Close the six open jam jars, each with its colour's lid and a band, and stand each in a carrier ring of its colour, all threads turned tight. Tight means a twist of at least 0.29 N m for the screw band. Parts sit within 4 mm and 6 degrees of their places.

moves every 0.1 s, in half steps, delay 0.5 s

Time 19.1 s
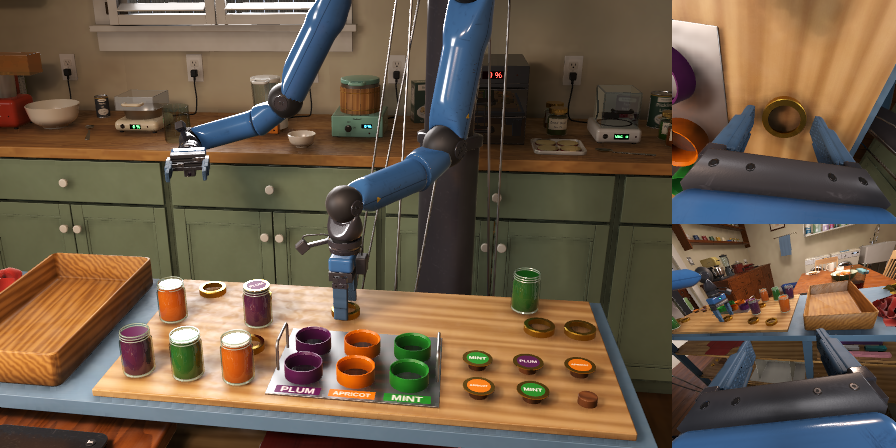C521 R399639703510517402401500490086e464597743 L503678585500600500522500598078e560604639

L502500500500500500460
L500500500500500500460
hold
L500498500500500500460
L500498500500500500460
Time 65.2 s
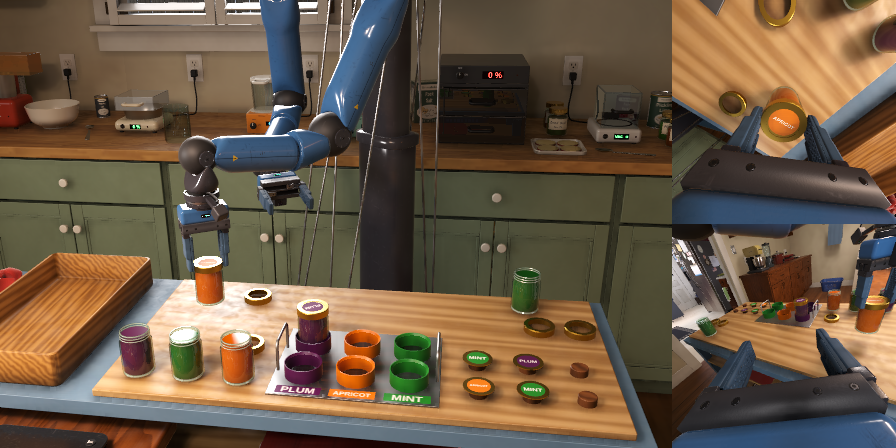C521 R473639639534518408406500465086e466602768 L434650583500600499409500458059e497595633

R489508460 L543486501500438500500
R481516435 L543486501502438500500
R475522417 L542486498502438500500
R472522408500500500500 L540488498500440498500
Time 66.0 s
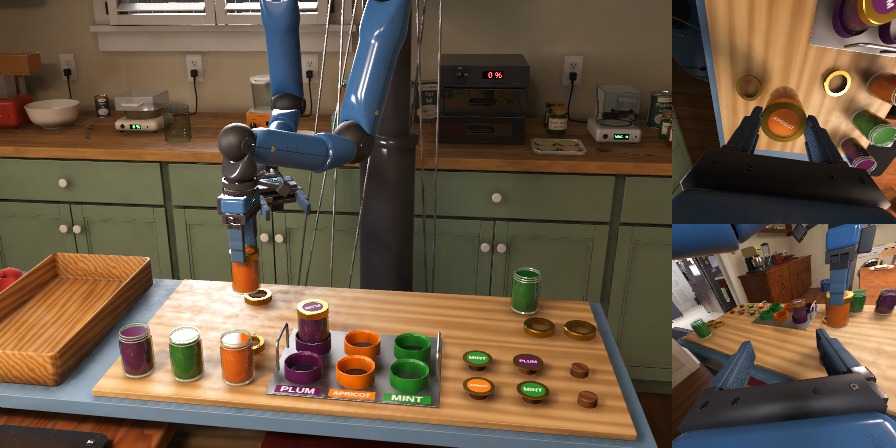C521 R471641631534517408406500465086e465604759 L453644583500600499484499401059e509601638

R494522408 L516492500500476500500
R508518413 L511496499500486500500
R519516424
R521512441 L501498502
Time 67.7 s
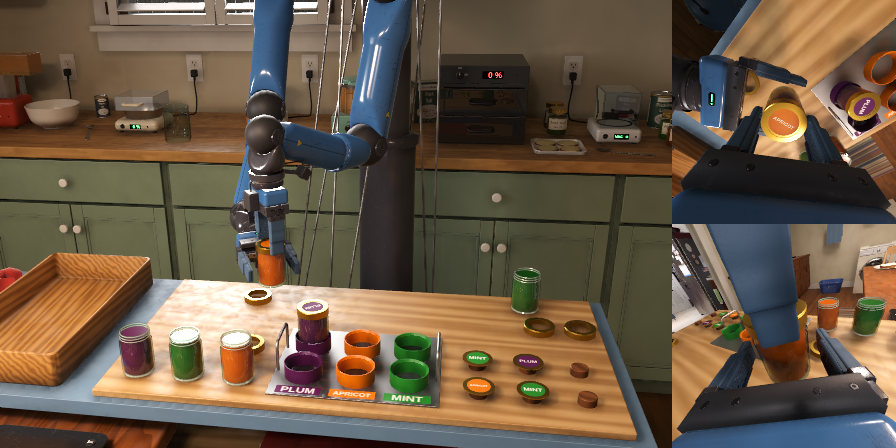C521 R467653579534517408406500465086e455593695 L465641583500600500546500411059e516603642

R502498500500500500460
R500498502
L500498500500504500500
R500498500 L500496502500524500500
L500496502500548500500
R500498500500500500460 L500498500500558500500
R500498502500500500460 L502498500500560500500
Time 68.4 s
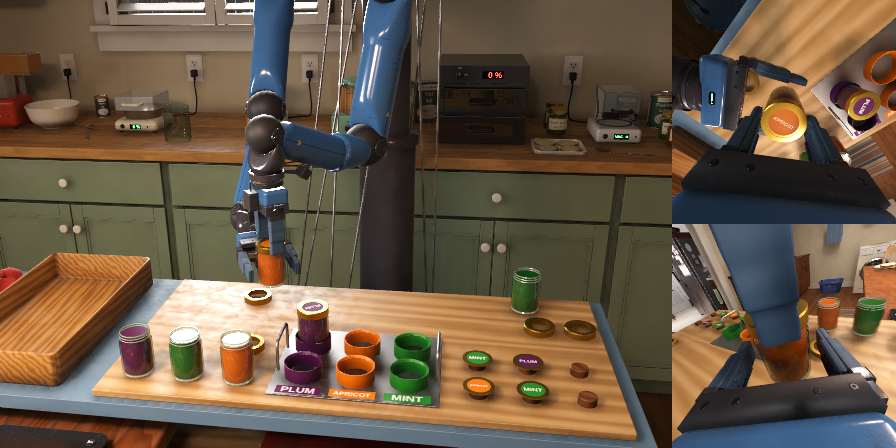C521 R467652578534517408406500465086e455593696 L465641583500600500546500411059e516603641

R502498500500500500490 L500498500500560500500
R502498500500500500490 L500498500498560500500
R502498500500500500490 L500498500498560500500
L500498502500556500500
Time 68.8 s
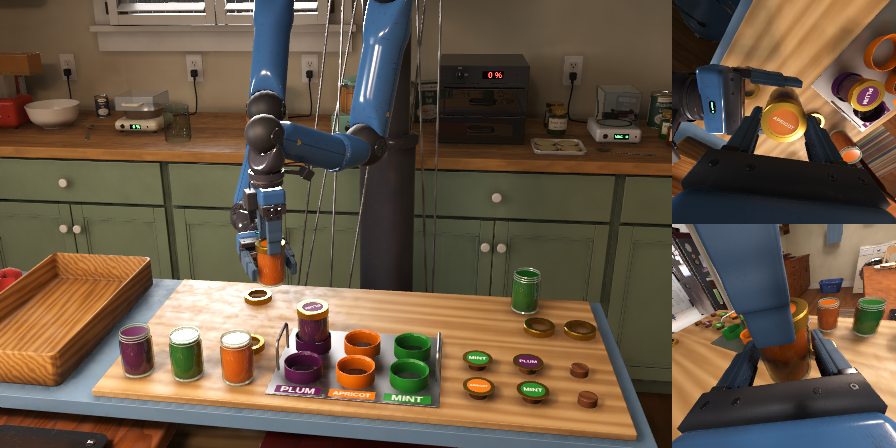C521 R467652578534517408406500465066e455593696 L465641583500600500528500404059e516603641

L500498500500542500500
L498498500500528500500
L501498502500492500500
L501496502
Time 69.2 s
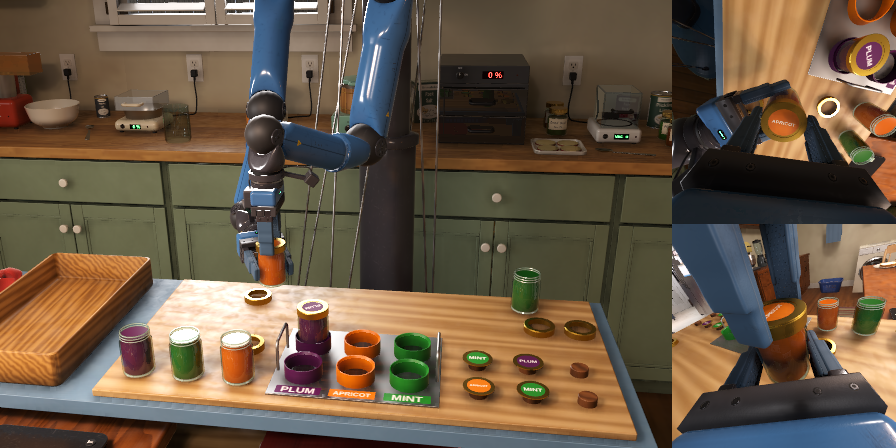C521 R467652578534517408406500466060e455594696 L465641583500600500482500402059e515603641

R498498500
L500498500500498500500
L500498500
L500498500500506500500
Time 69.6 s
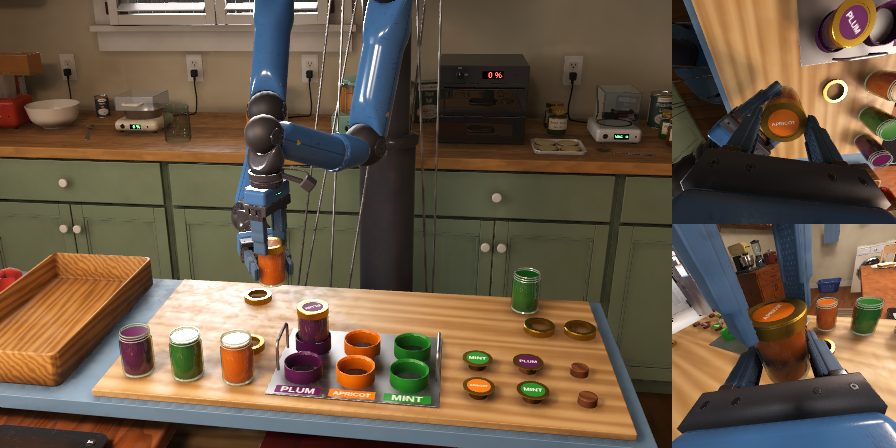C521 R467652578532518407406501467060e456594697 L465641583501600500453501412059e515603641

R500498500500502500500 L500498502500530500500
L501498502500554500500
L501500502500566500500
R504498501 L501500502500570500500
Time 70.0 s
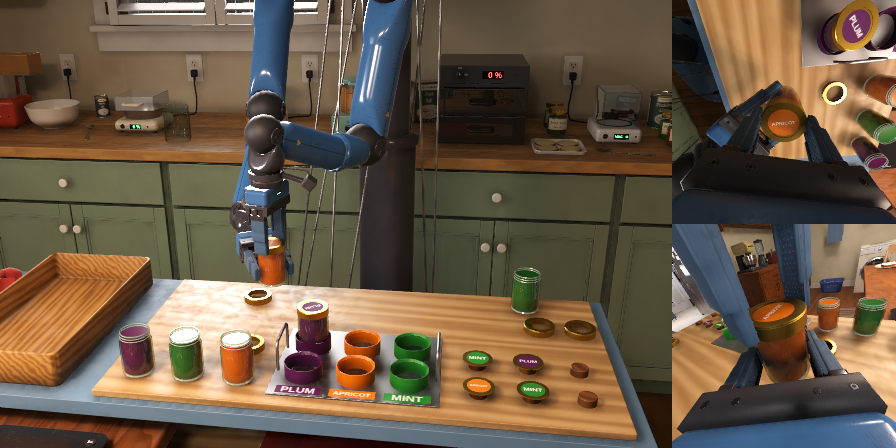C521 R467652579535517408406500465060e455593696 L465641583501600500458500409059e515603641

L500500502500568500500
L500500502500560500500
L500500500500536500500
L502500500
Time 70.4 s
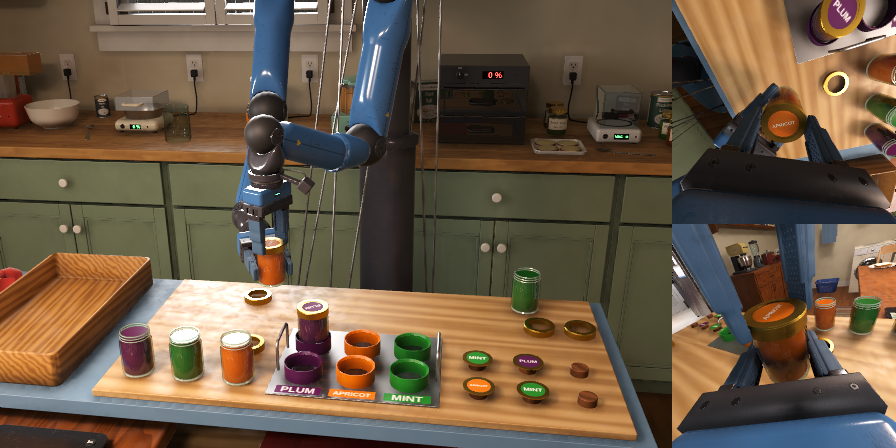C521 R467652579531518407405500468060e456594697 L465641583501600500437500423060e515603641

hold
hold
R502498500498496500526
hold
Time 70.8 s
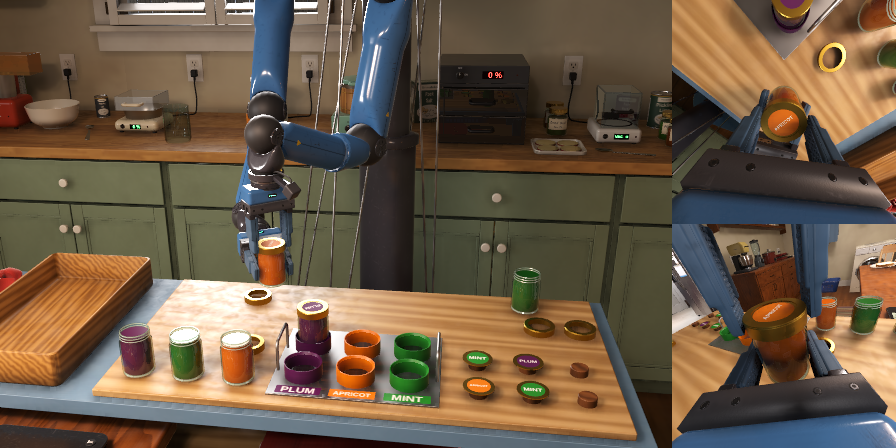C521 R467652579532518407405500467060e456594697 L465641583501600500410500457060e515603641

hold
hold
L498496500500502500500
hold
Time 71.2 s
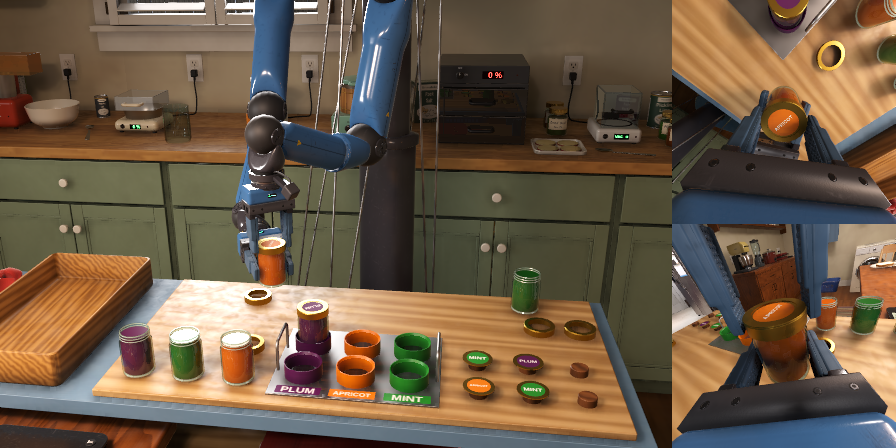C521 R467652578532518407406500467060e456594697 L466641583500600500409500458059e516603641

R498498510
R490494531
R482490553 L507492496500494502500
R476484572 L523478481497480503500
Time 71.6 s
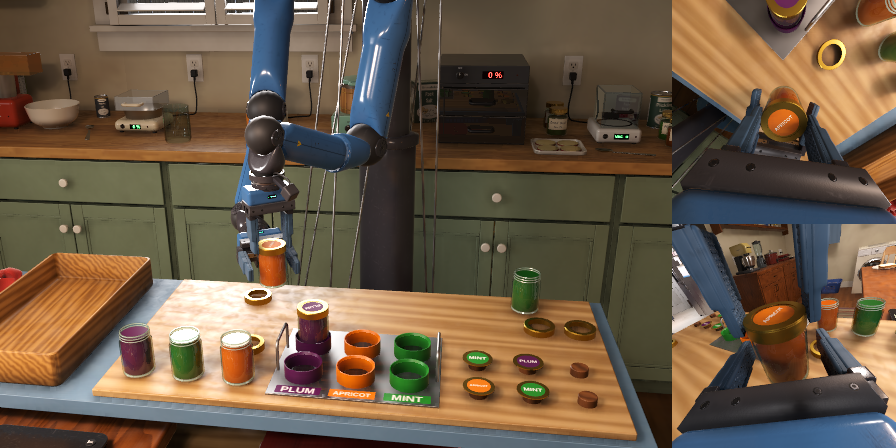C521 R467652578534517407406500466086e456593696 L466641583501600500408501460059e516603641

R473476582 L542470463495466505500
R475468582 L560474449493458504500
R479462575498498500500 L571482440495454503500
R481462565 L574486434497452503500
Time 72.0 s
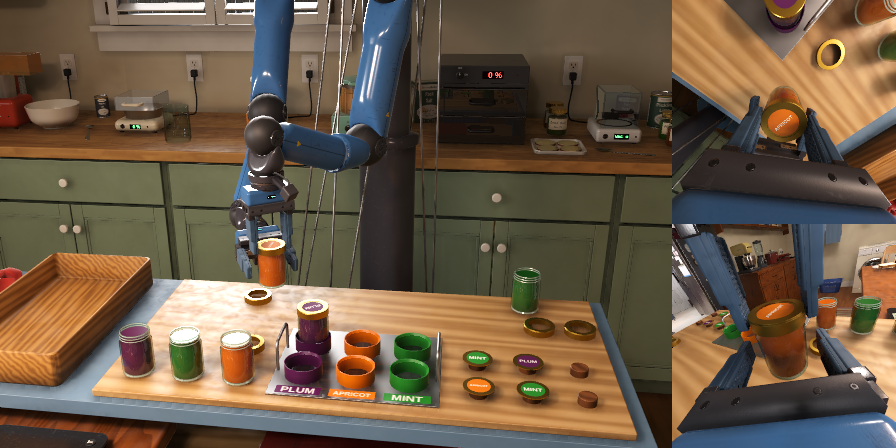C521 R465652582534517408406500466086e455596701 L466641582501600500408501460059e515603641

R486466554500498500500 L575488432498450501500
R490474541 L572488434498450501500
R491480529498498500500 L572486436500452502500
R496490516 L574486436502452500500
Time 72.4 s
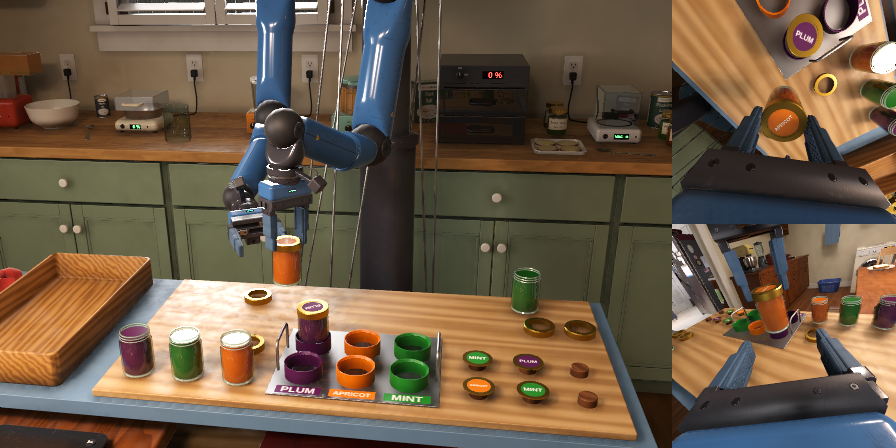C521 R459646600534517408406500466086e457604723 L476636574498600496423496437059e518603640

L573494440504452499500
R502500500 L565516446509452498500
L552540459509454496500
L526558478505458497500
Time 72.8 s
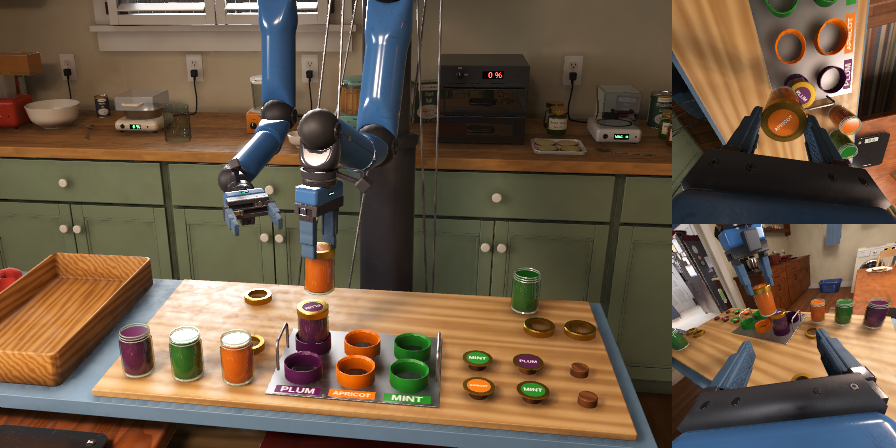C521 R456639611535518408407500464086e460606737 L493634559497600494452493413059e521602634

L505564495500464500500
L499552504500472500500
L499534504500480500500
L500516502
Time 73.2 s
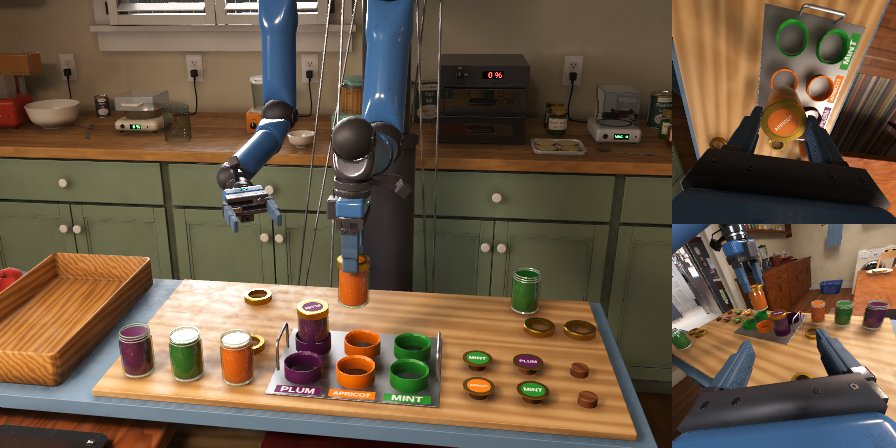C521 R456639612536517408407500464086e460606739 L508636546499600499487499401059e523598624

hold
hold
hold
hold
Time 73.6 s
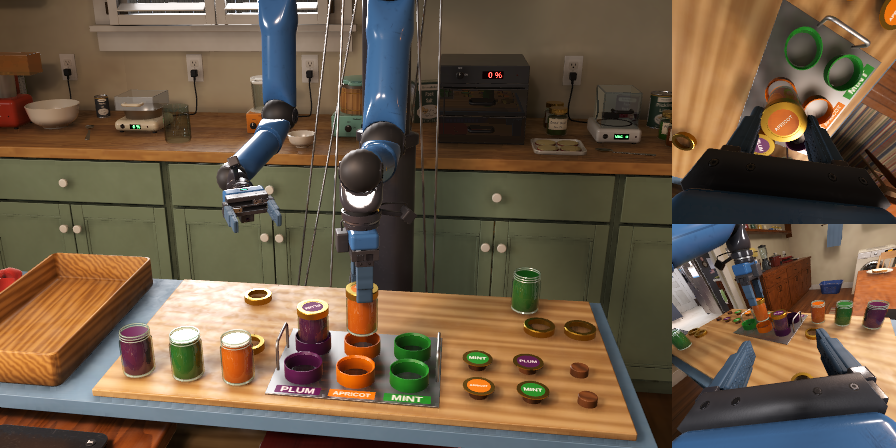C521 R456639612536517408407500464086e460606739 L510649545500600501512501401059e524598623

hold
hold
R500498502 L500496502
hold
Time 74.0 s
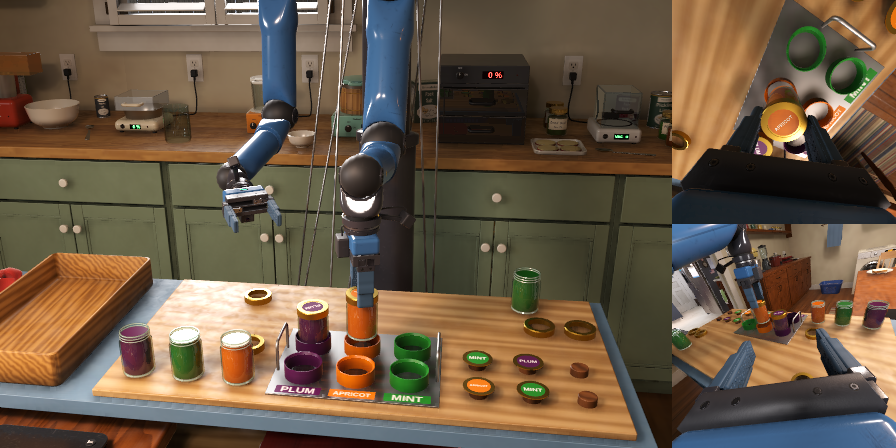C521 R456639612536517408407500464086e460606739 L510651545500600500515500401059e524598623

L500498502
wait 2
L501496502503472497500
L501496502505444495500
L500496500504438493500
L500496500504442493500
L502494500503450495500
L501496502501458494500
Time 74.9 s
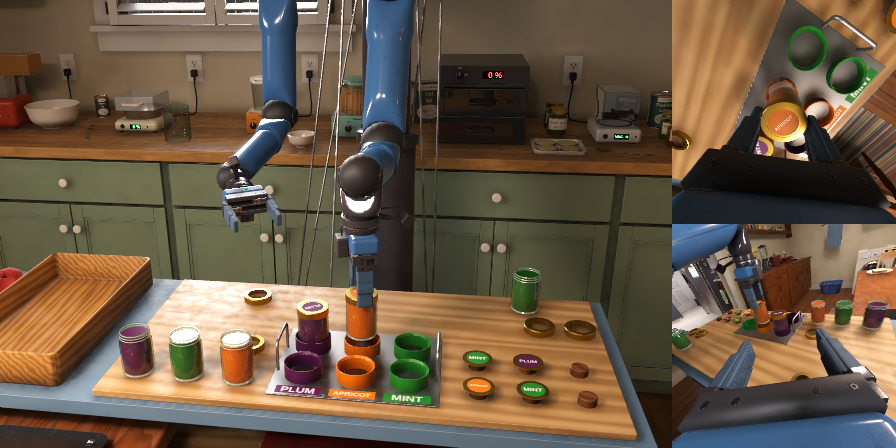C521 R456638612536517408407500464086e460606739 L510650545500600500514500401059e524598623

L500496502501466494500
L500496500501476496500
L500496500500488498500
L501496502500496500500
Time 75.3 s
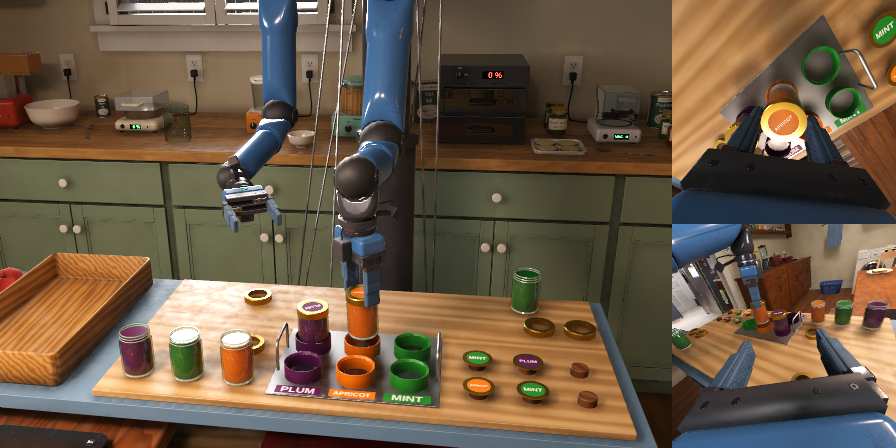C521 R456638612536517408407500464086e460606739 L510650545504600505555502417059e523597621

hold
L500498500
L500498500
hold
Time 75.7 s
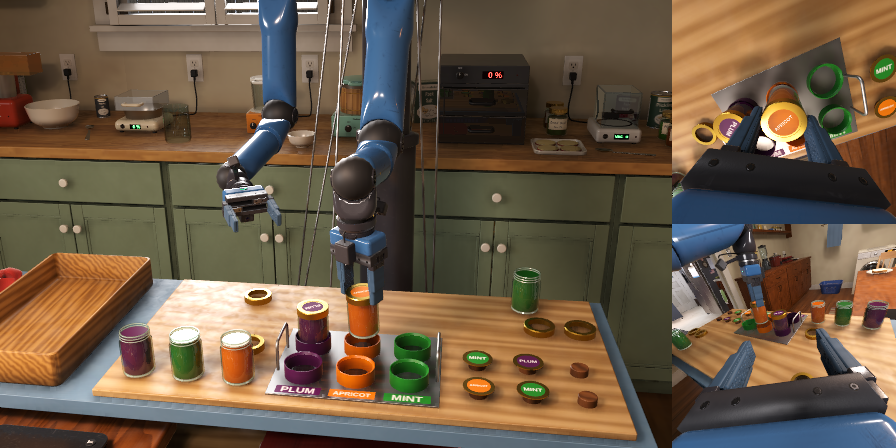C521 R456638612536517408407500464086e460606739 L510650545506600507575500434059e523596619

hold
L501512504
L502528509500500498500
L502534507
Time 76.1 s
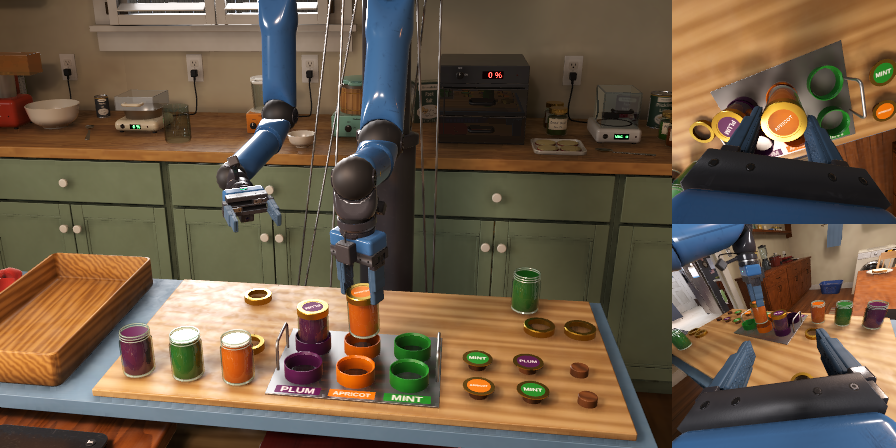C521 R456638612536517408407500464086e460606739 L510650545506600508577500436059e523596619

L500532502
L503536505
L507542506
L510538509
hold
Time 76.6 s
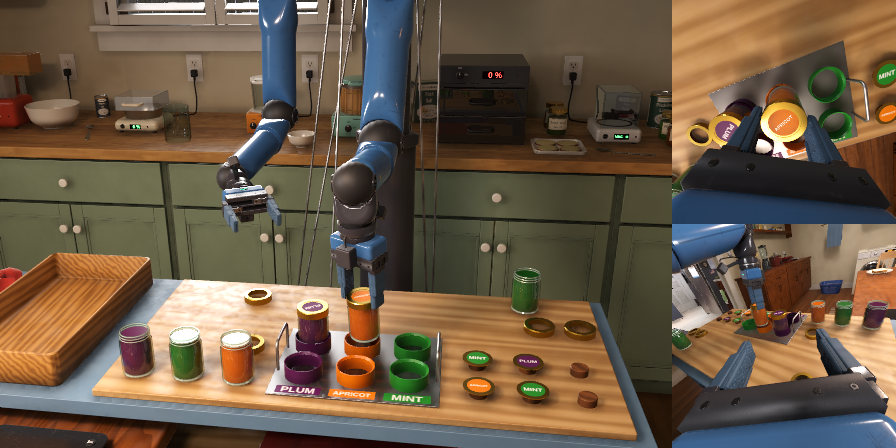C521 R456638612536517408407500464086e460606739 L511653546507599508577500436059e523596620

hold
hold
L513506514
L513492514502500499500
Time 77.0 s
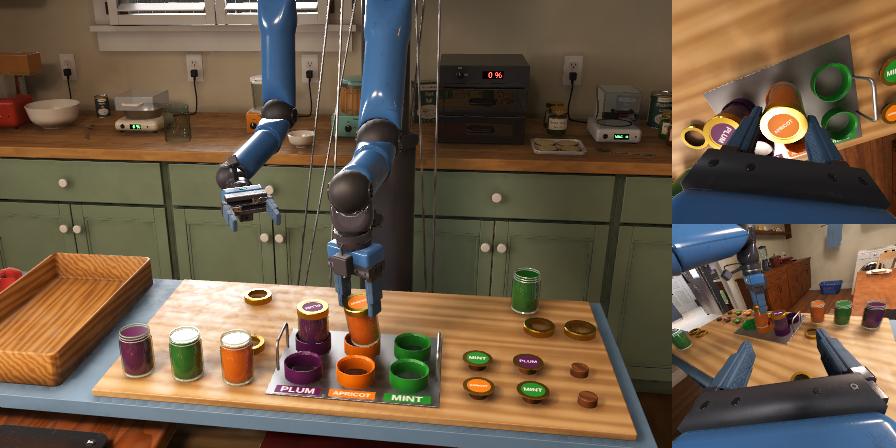C521 R455638613535517408407500464086e460606739 L509657545507600506576499435059e522596619

L512488509497500503500
L511486505489500510500
L507486506484500515500
L505486505483500516500
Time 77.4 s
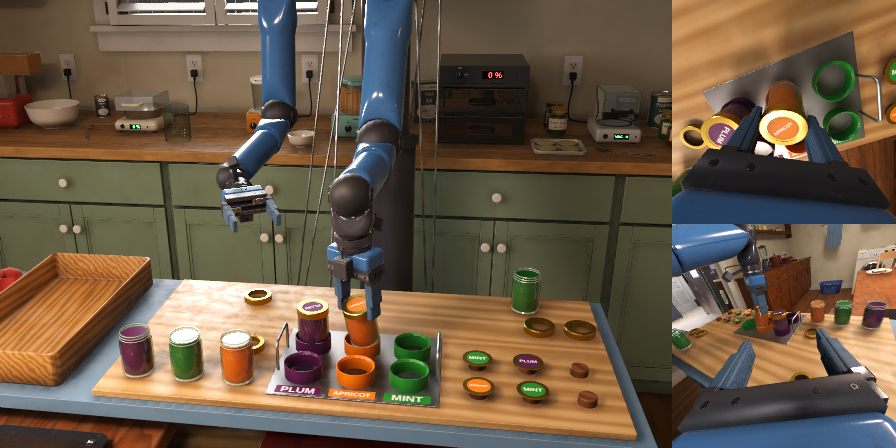C521 R456639612536517408407500464086e460606739 L509658545506600506576499435059e523596619

L503488503484500515500
L504490501487500511500
L504494501492500506500
hold
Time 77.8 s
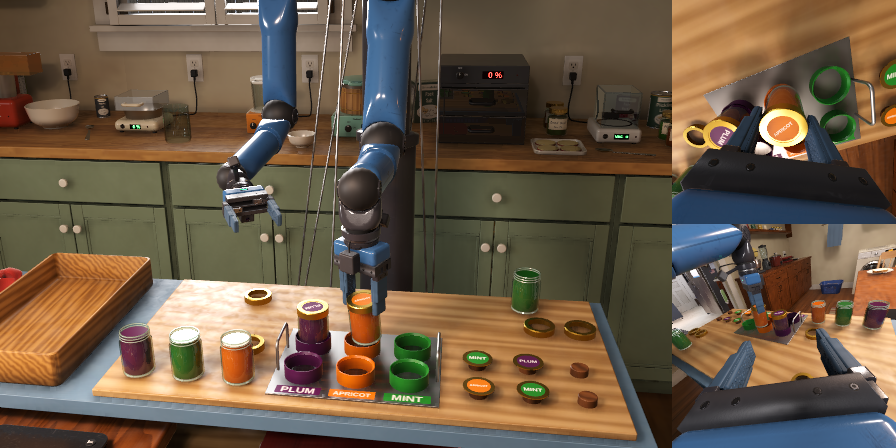C521 R456639612536517408407500464086e460606739 L512656546502600503576500436059e525598624

L500498500
hold
hold
L494504500503500497500
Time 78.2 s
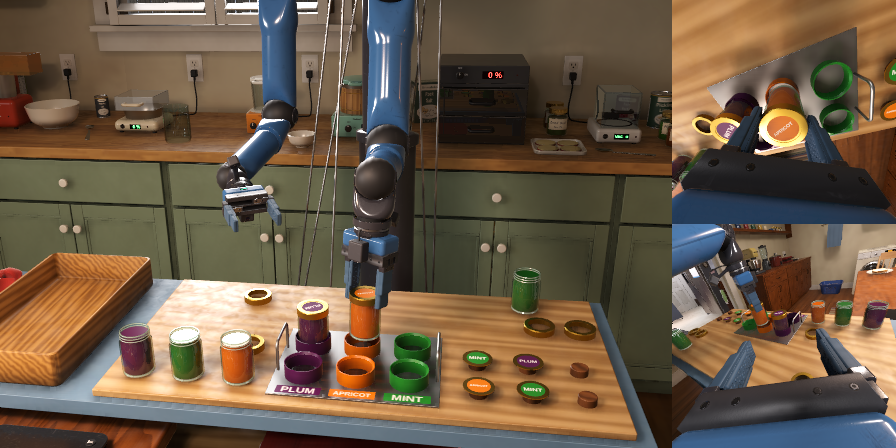C521 R456638612536517408407500464086e460606739 L512654547491599491576501435059e528602631

L488514497506500493500
L492522498
L498528500
L500528500
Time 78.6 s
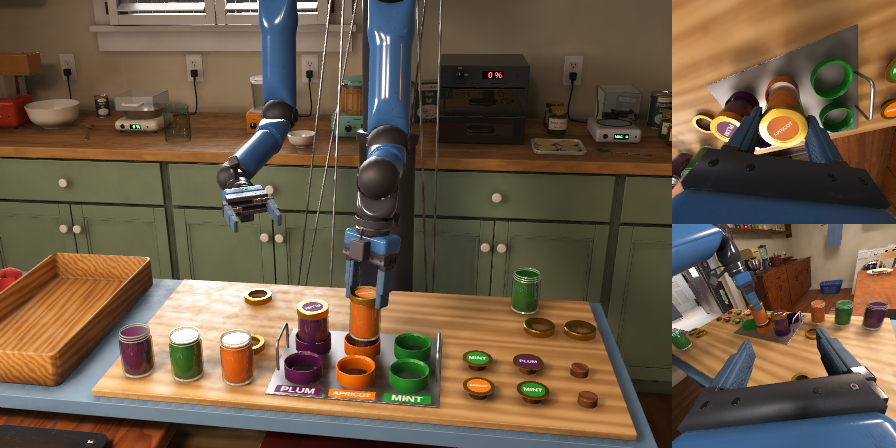C521 R456638612536517408407500464086e460606739 L512654547490599489576501435059e528602632

L500524500
L500512500500500500500
hold
hold
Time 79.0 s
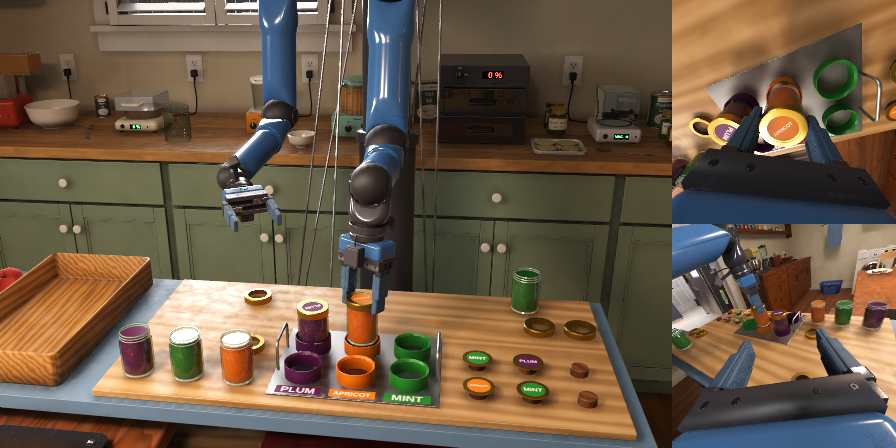C521 R456638612536517408407500464086e460606739 L511657546494599492576500435059e527601630

L501502502500500500515
hold
hold
hold
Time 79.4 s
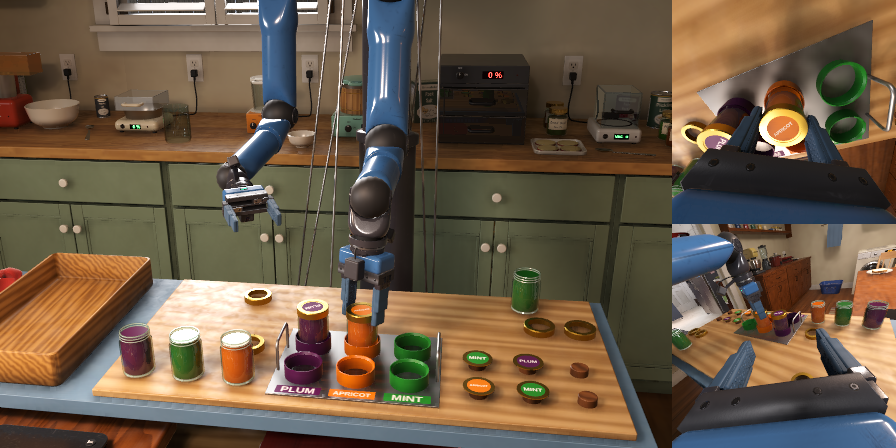C521 R456638612536517408407500464086e460606739 L511662546493599492576500435059e527601630

hold
hold
hold
hold
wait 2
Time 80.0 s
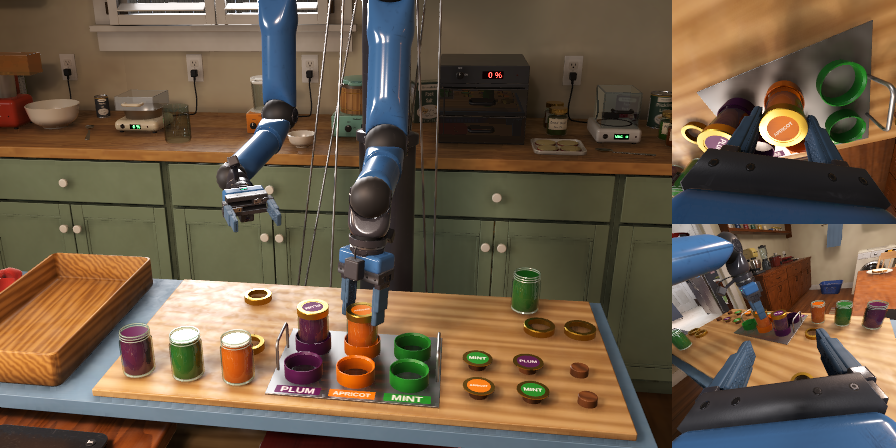C521 R456638612536517408407500464086e460606739 L511662546493599492576500435059e527601630

L500494500500496500500
L500468500502484500500
L504444499504468501500
L531446491506454501500
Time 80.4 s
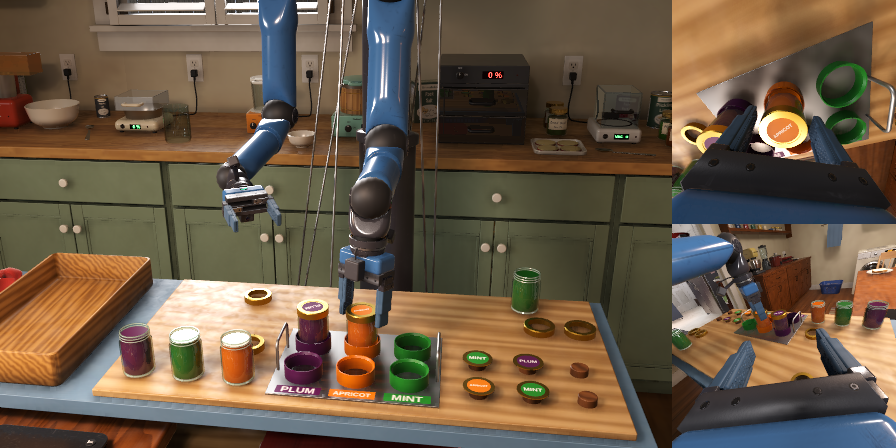C521 R456638612536517408407500464086e460606739 L511663547493599492576500435074e527601630

L563462481506446501500
L585486474506444501500
L598504471506444500500
L605512469506442500500
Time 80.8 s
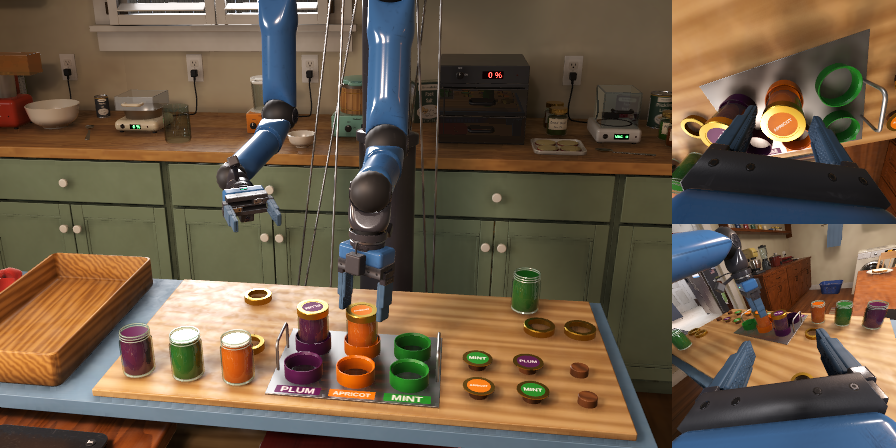C521 R456638612536517408407500464086e460606739 L511658547494600493582501442074e527601630

L605512469506442500500
L600510470504444499500
L600512472504444499500
L596518473502444499500
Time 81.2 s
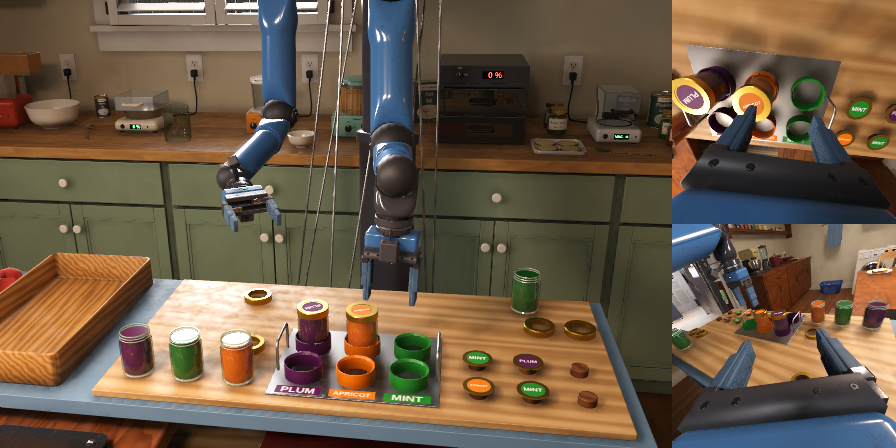C521 R456638612536517408407500464086e460606739 L526652542495600495598504480074e530600626

L583528475503446497500
L549546486503454497500
L516558496502462499500
L500552502500470498500
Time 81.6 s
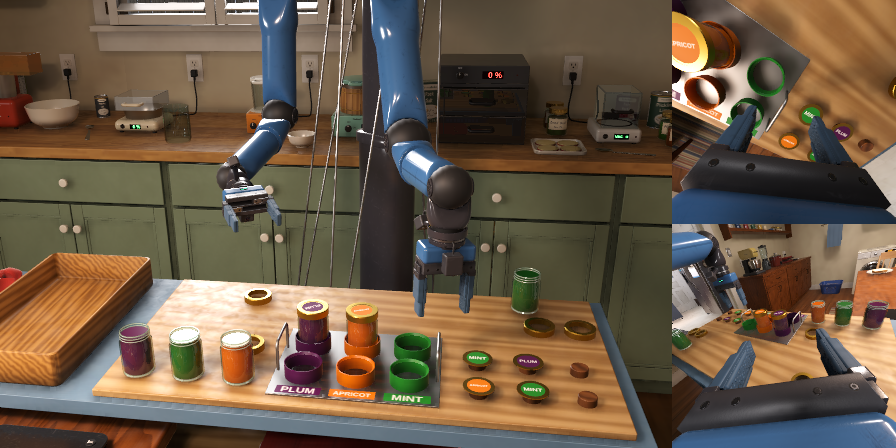C521 R456638612536517408407500464086e460606739 L549654536497600498597503525074e537595617

L498536501499478498500
L498520501
L500506500500498500500
hold
